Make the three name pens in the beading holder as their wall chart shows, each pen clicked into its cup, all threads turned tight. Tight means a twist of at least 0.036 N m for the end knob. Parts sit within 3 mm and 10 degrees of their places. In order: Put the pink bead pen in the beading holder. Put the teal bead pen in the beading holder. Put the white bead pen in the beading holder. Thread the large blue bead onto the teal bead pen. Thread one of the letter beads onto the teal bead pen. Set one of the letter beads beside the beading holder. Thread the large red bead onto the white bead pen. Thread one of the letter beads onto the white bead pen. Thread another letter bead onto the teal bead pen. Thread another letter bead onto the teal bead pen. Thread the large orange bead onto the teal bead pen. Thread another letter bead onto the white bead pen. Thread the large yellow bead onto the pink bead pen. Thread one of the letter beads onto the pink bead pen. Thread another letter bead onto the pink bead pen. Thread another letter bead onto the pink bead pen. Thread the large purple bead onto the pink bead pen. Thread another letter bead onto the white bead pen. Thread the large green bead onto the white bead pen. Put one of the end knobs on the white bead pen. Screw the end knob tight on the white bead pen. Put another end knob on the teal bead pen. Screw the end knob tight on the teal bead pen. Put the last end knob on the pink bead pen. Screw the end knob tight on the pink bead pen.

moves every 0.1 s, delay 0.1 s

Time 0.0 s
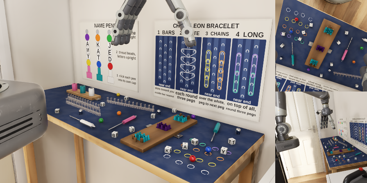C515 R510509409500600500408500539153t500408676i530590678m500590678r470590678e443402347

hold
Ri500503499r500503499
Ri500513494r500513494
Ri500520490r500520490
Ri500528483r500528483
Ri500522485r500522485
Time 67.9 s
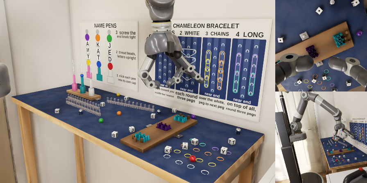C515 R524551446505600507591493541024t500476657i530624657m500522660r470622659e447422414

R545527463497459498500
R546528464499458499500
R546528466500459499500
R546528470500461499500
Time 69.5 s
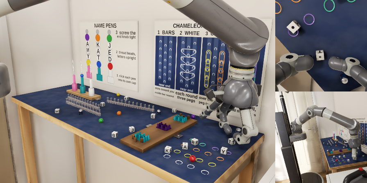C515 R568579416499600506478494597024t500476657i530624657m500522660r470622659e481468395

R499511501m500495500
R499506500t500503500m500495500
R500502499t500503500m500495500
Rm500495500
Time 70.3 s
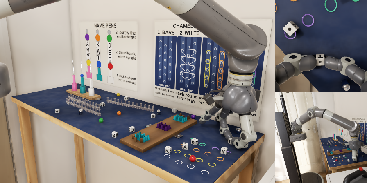C515 R568583416499600505477495597012t500480658i530623658m500515660r470624657e482470395

R499497500i500492506m500497499r500497502
R497493502
R492485510r500502498
R485477520i500497502
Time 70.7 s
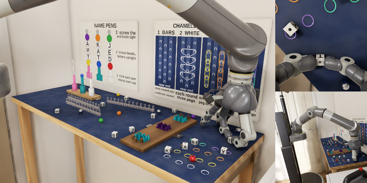C515 R568582416499600505477495597011t500481658i530614665m500515660r470613667e482469395

R475472531500498500500
R467471538500495500500
R461473542500488500500
R459476544500480501500
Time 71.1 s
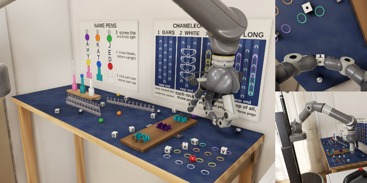C515 R557571428499600505474495596011t500481658i530612667m500515660r470611668e475454399

R458478544500473501500e482473508
R458479544500469501500e483477507
R457480544500466501500e484479509
R456482545500465501500e485482510
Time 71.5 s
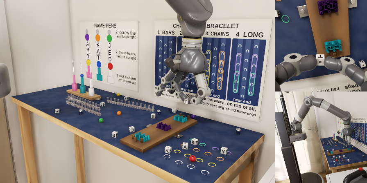C515 R539561447498600504439496579011t500481658i530611667m500515660r470611668e467440403

R456484545500465501500
R455484545500465501500
R455484544500466501500
R455485544500466501500
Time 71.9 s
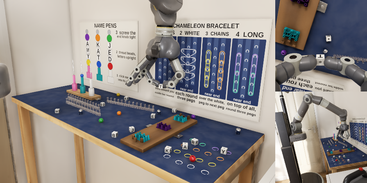C515 R518553467496600502407496537011t500481658i530611667m500515660r470611668e460432408

R455487544500466501500
R454488545500466500500
R454488544500466500500
R454487544500466501500
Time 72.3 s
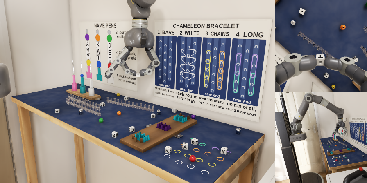C515 R498547486496600500401496484011t500481658i530611667m500515660r470611668e454428415

R454489544500468501500
R453491544500471500500
R453491544500477500500e495504524
R453491544500485501500
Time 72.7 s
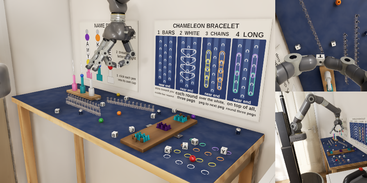C515 R477542505496600497421495439011t500481658i530611667m500515660r470611668e450428424

R454493543500492501500
R452494544
R452496544501499500500
R454498542
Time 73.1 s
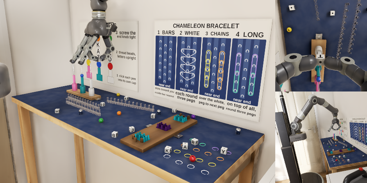C515 R455539525496600496431494427011t500481658i530611667m500515660r470611668e446430437

R459501537
R466504531
R477505521
R488504511
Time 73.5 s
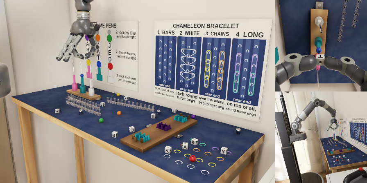C515 R437539541496600496432495427011t500481658i530611667m500515660r470611668e440435451

R496502503
hold
hold
hold
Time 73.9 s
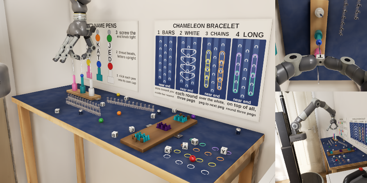C515 R433540544496600497432495427011t500481658i530611667m500515660r470611668e439436454

R500501500500502499500t500503499i500499501m500496499
Rt500504498i500494504m500495498r500503498
R500502500500501499500i500492505r500501499
R500505500i500492505m500494497r500499501
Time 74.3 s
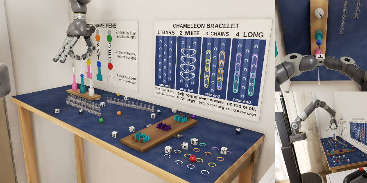C515 R433540544497600497430496428010t500481658i530610668m500514660r470611668e439436454

R500511500i500493504r500497502
R500517500i500494503r500495503
R500524500
R500530500i500496502r500497502e509514507
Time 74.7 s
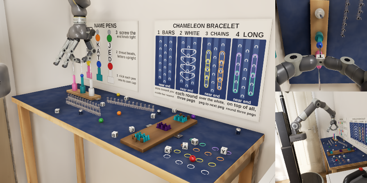C515 R434545544498600497430496429010t500481658i530601674m500514660r470609670e439438455

R500527500i500496502r500496502
R500518500
R499508500
R500503499i500498500r500496502
